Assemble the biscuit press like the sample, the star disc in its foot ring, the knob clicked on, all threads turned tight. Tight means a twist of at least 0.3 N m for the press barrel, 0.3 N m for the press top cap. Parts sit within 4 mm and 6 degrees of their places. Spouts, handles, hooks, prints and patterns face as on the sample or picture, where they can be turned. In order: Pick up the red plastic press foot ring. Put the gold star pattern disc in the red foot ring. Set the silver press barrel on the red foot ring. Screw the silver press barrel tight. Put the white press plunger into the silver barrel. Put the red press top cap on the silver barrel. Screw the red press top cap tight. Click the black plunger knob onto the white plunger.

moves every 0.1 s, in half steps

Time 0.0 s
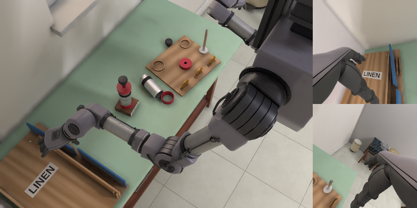C560 R574771522497600504557499582096t515488623i526605624m505606625r484606622l460602603e618754449 L408792379496600503600504504096t515512623i526395624m505394625r484394622l460398603e511746348

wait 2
Lr501511501l500502501
Lr504542494l505524507
Lr505563467l511553495
Lr504552447l512561467
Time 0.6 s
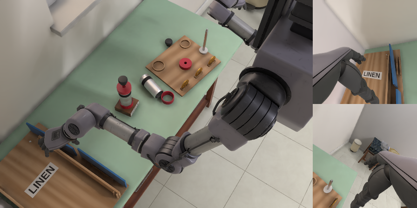C560 R574771522497600504557499582096t515488623i526605624m505606625r484606622l460602603e618754449 L408792379496600503600504504096t515512623i526395624m505394625r488436614l466424610e511746348

Lr501523457l507539453
Lr500504478l502511465
Lr500501493l499498485
Lr500500495l500499494
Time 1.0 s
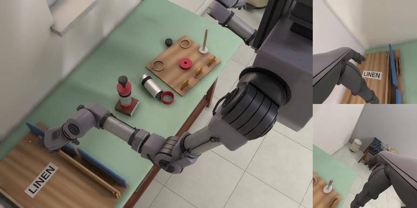C560 R574771522497600504557499582096t515488623i526605624m505606625r484606622l460602603e618754449 L408792379496600503600504504096t515512623i526395624m505394625r489461570l473462563e511746348

hold
Rr501490501l500498501 Lr500499498
Rr504458494l505476507
Rr505437467l511447495
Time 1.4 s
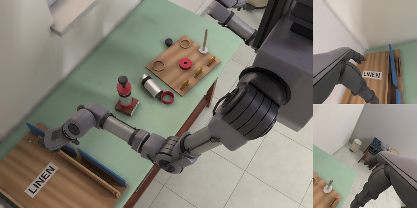C560 R574771522497600504557499582096t515488623i526605624m505606625r485591623l462596606e618754449 L408792379496600503600504504096t515512623i526395624m505394625r489460566l473462560e511746348

Rr504448447l512439467
Rr501477456l507461453
Rr500496478l502489465
Rr500499493l499502485
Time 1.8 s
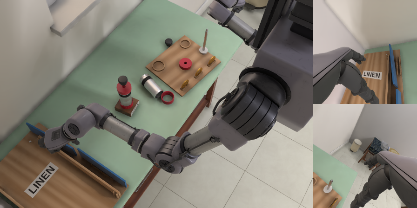C560 R574771522497600504557499582096t515488623i526605624m505606625r489540571l473537566e618754449 L408792379496600503600504504096t515512623i526395624m505394625r489460566l473462560e511746348

Rr500500495l500501494
R500506500 L500506500
R500520500e500518500 L500520500e500518500
R500536500e500536500 L500536500e500536500
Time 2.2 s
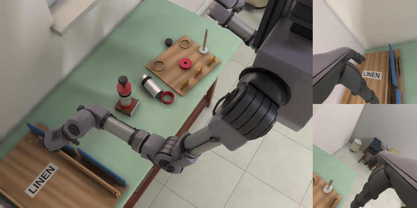C560 R574773522497600504557499582096t515488623i526605624m505606625r489540566l473538560e618755449 L408794379496600503600504504096t515512623i526395624m505394625r489460566l473462560e511747348

R500548500e500546500 L502548499e500546500
R500550500e502544499 L500550500e501544502
R500546500e502542499 L500548500e500542500
R500538500e500542500 L500538500e500542500
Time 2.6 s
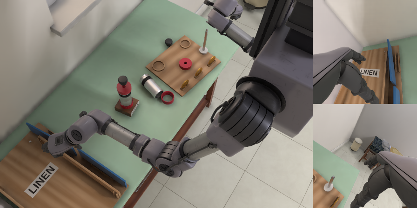C560 R574784522497600504557499582096t515488623i526605624m505606625r489540566l473538560e618765448 L408805378496600503600504504096t515512623i526395624m505394625r489460566l473462560e511757348

R500524500e497538505 L500524500e499538498
hold
hold
hold
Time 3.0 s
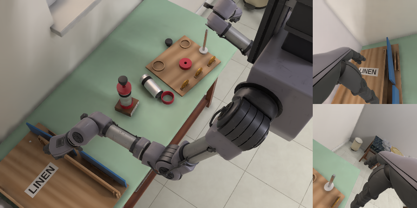C560 R574786522497600504557499582096t515488623i526605624m505606625r489540566l473538560e618770449 L408807379496600503600504504096t515512623i526395624m505394625r489460566l473462560e511762348

hold
hold
R497514487507488499500t500503501i500497501m500497500 L515506505504500505500t500497501i500503501m500503500
R495526475513474497500t500506501i499494501m500493500 L530514511505500509500t500494501i499506501m500507500
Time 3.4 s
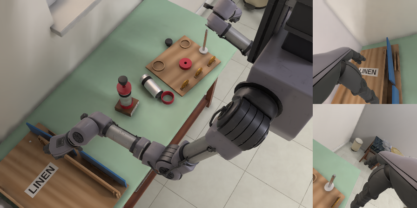C560 R573787521497600506554497584096t515488623i526605625m505606625r489540566l473538560e618770447 L409807379495600505600505504096t515512623i526395625m505394625r489460566l473462560e512762347

R498536457520460493500t500509501i499491501m500490500 L550526510506498513500t500491501i499509501m500510500
R497538453526452491500t500510501i499490500m500489500 L559528513509496516500t500490501i499510500m500511500
R497540447527448488500t500511500i499490500m500489500 L564528514509494516500t500493500i499509500m500510500
R497540444525448486500t500511500i499490500m500489500 L565526515509494516500t500489501i500504500m500505500r500500499l500500499
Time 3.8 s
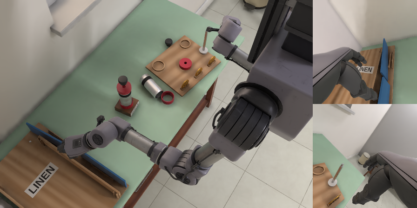C560 R573795512500598521524479595077t515500625i525592626m505593625r489540566l473538560e626769424 L420813382484598509599515507078t515501625i525407626m505407625r489460566l473462560e526768345

R496538440525446486500t500511500i499490500m500489500 L565524515510494515500t500500499i500499500m500501500
R494536437524444488500t500510500i499490500m500489500 L565526515510496515500t500499500i500502500m500501500
R491534434521444488500t500511500i499490500m500489500 L563524515509496513500t500495500i500503500m500504500
R490532432518442487500t500510500i499489500m500489500 L562522518509498511500t501478499i499511500m500511499r500500498l500500498
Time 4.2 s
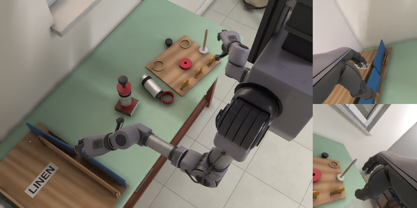C560 R571802500499593538482463591051t515513625i523580626m505579625r489540566l473538560e636762404 L434818385473595515596525513072t515497625i524410626m505410625r489460566l473462559e543771344

R489530431515442487500t500510500i499489500m500489500 L558520516511502509500t500499500i500500499m500501500r500500501l500500501
R487528432512442487500t500510500i499489500m500489500 L557520515512504508500m500497500r500500501l500500501
R487526435512440487500t500510500i499494500m500495500 L556520513511506507500i500495500
R489522438511440485500t500504500i500495500m500496500 L551518514511508504500
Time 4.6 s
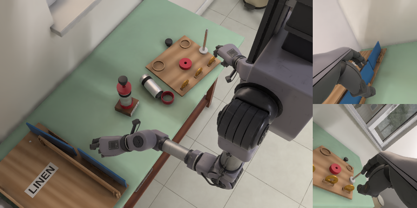C560 R568808486491589545443458571026t515525625i522567626m505566625r489540566l473538560e647755398 L446822389468592523594530513068t515494625i524411625m505411625r489460566l473462559e555771342

R492520438511440485500t500504500 L550518513513508502500
R491520440511440485500t500504499i500496499m500496499r500500499l500500499 L548516507513510502500
R492520441511442485500t500501500i500499500m500499500r500499500e550482528 L548518507511512501500
R492518441511440485500t500501500r500499500e551486541 L548518507513512500500
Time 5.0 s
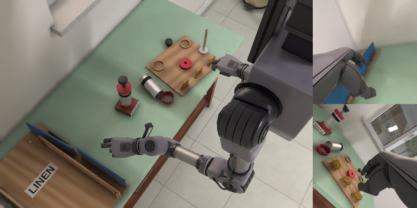C560 R566812473482586548415462536019t515530624i522563625m505564625r489540566l473538559e657751400 L457825391468589532595531508070t515496625i524410626m505410625r489460566l473462560e563770339

R495518441510440484500i500501500r500500501e537488531 L545518506512512498500
R496518443510440484500l500500501e528492524 L545518504513514497500
R495518441510442487500r500501500e525494529 L542516503513514497500
R498520442508440485500e524500537 L545516504513516497500
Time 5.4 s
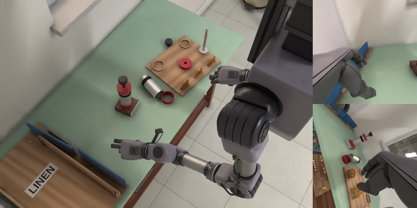C560 R564816460472585545404472494020t515529625i522564625m505564625r489540567l473538560e663749405 L466829393473586543596529502070t515496625i524410626m505410625r489460566l473462560e568768334

R499518443508440485500 L545516504512516495500
R498518442507440486500 L545520501512516492500
R498518442505440485500 L545520504512518492500
R498518442504440486500 L545520504512518492500
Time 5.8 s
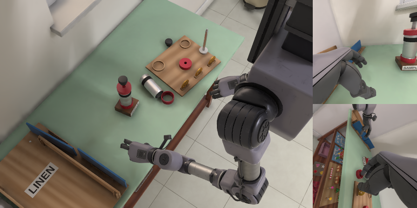C560 R564819447464586536413484453020t515529625i522564625m505564625r489540566l473538560e665749412 L477832394483583553597525493070t515496625i524410626m505410625r489460566l473462560e571767329

R498516442503440485500 L545520504512518492500
R496514440501438483500 L547518502512518492500
R496514443501438483500 L548518504511516491500
R497512447501440483500 L546516508509516489500
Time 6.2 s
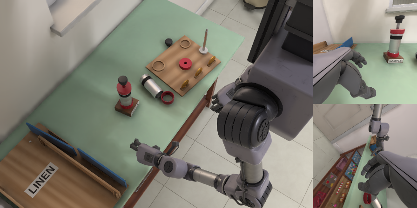C560 R563823434461590522441494420020t515529625i522564625m505564625r489540566l473538560e661753415 L487836395495579561596520482070t515496625i524410626m505410625r489460566l473462560e573766326

R498512449502442480500 L546514508508516488500
R500512450502442477500 L549512508507516486500
R501512455501442476500 L549508511505516485500
R499510459499444477500 L547508512503514485500
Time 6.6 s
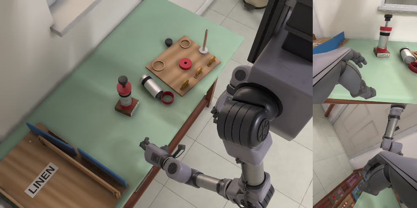C560 R564826422469595509479502402020t515529625i522564625m505564625r489540566l473538560e649759412 L498838398509576565595512472070t515496625i524410626m505410625r489460566l473462560e574765323

R500506463497450479500 L542508512497510484500
R501504467497456479500 L539506509494508487500
R501502473499464483500 L529502507494506490500
R499500480497474487500 L521502506496502493500
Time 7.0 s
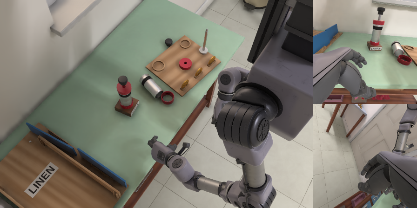C560 R565827415481598500511502401020t515529625i522564625m505564625r489540566l473538560e636763407 L506840399520576561594502466070t515496625i524410626m505410625r489460566l473462560e574764321

R499498490496486493500 L511502504
L504500502499500498500
hold
hold
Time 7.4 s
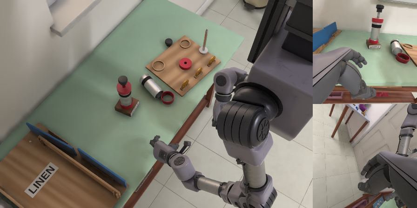C560 R565827413484599497517500402020t515529625i522564625m505564625r489540566l473538560e633763406 L508840400521577560594500466070t515496625i524410626m505410625r489460566l473462560e575764320

hold
R500500500 B501495504
B504487511
B507478519
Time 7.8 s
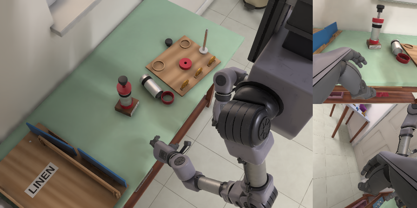C560 R565827415484599497519500402020t515529625i522564625m505564625r489540566l473538560e634763409 L508840400521577560595500468070t515496625i524410626m505410625r489460566l473462560e576764322

B510470526
B513461533
B516453539
B518448544
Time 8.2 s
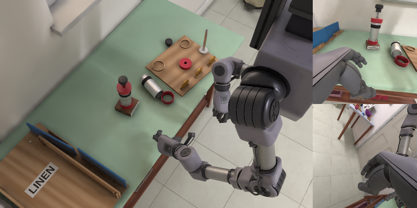C560 R566827428485599495528500404020t515529625i522564625m505564625r489540566l473538560e635763428 L511840409515577562597500477070t515496625i524410626m505410625r489460566l473462560e586764337

B521443550
B522438554
B523436555
B523435556
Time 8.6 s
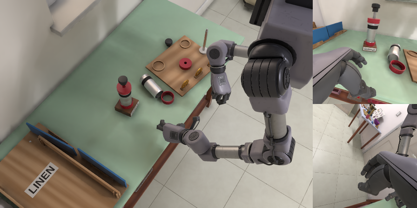C560 R566827451486599493542500409020t515529625i522564625m505564625r489540566l473538560e634763462 L515840424505577564600500492070t515496625i524410626m505410625r489460566l473462560e600764364

B524434558
B524433558
B524435555
B522440552
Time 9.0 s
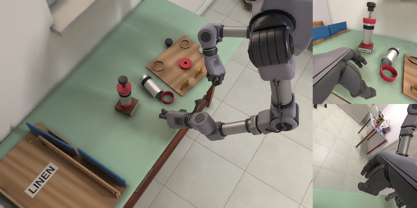C560 R562827476487599491557500418020t515529625i522564625m505564625r489540566l473538560e627763497 L516840440494577564600500509070t515496625i524410626m505410625r489460566l473462560e609764395

B520445548
B518450544
B515456538
B512463532
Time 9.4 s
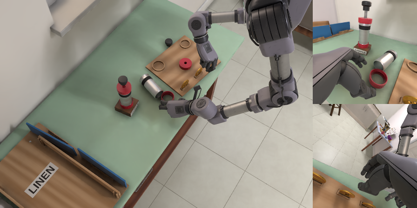C560 R555827494488599489567500426020t515529625i522564625m505564625r489540566l473538560e617763523 L514840452486577563598500522070t515496625i524410626m505410625r489460566l473462560e613764420

B509472524
B506481516
B503490509
hold
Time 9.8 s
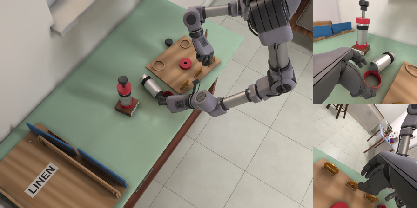C560 R552827501489599488571500430020t515529625i522564625m505564625r489540566l473538560e612763534 L513840457483577562596500527070t515496625i524410626m505410625r489460566l473462560e614764430

hold
hold
hold
hold
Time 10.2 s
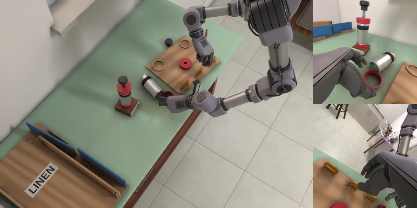C560 R552827500489599488571500430020t515529625i522564625m505564625r489540566l473538560e612763534 L513840456483577562596500527070t515496625i524410626m505410625r489460566l473462560e614764430

R497516503496500498500 L495516512
R495532504492500496500 L488534523
R492542496497500500500 L486538530
R490544482504500502500t500502500i500498500m500498500 L491532523500502500500t500499500i500501500m500502500
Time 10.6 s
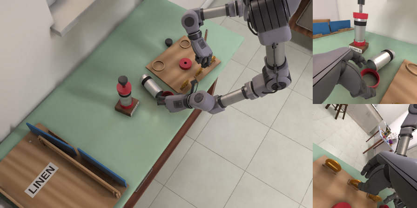C560 R551833501490598486571497430020t515529625i522564625m505564625r489540566l473538560e609765536 L511845461483576562596500527070t515496625i524410626m505410625r489460566l473462560e609766435

R495538478507500502500t500505500i500495500m500495500 L495526512t500496500i500504500m500505500
R495530488t500505500m500495500 L493518511
R499516498t500505500i500495500m500495500 L495510510t500496500i500504500m500505500
Rt500505500i500495500m500495500 Lt500496500i500504500m500505500
